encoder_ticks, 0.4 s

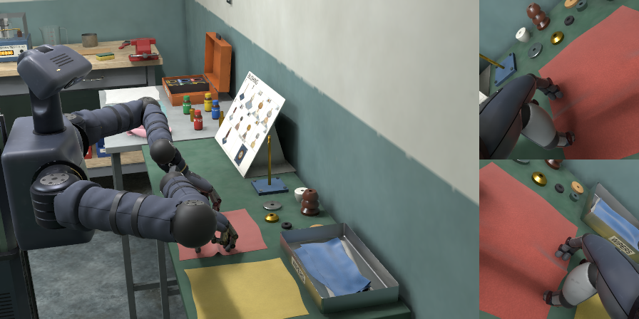R joints 92 39 -102 133 49 -83 99, 428 -86 18, -6 4 -100, 100 2 -6, 62, tips 15 9 125, 24 84 125, 6 87 125, -10 40 66, -21 39 60. L joints 86 45 -96 135 47 -86 95, 426 116 18, -6 -4 -100, -100 -2 6, 63, tips 15 -9 124, 24 -84 125, 6 -90 126, -10 -40 66, -22 -39 59. Torso joints 616. Base. Camera 205 -1496 843, 19 91 -37, 98 -22 -2
3092,2489,885,3559,2610,1108,3177,62,15,9,125,24,84,125,6,87,125,-10,40,66,-21,39,60,3023,2564,952,3587,2587,1075,3126,63,15,-9,124,24,-84,125,6,-90,126,-10,-40,66,-22,-39,59,616,0,0,2048

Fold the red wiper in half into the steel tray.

3086,2490,884,3582,2609,1093,3194,58,15,9,125,24,85,125,7,80,125,-10,40,66,-21,39,60,3017,2566,952,3611,2590,1061,3142,57,15,-9,124,24,-84,125,6,-78,125,-10,-40,66,-21,-39,59,615,0,0,2048
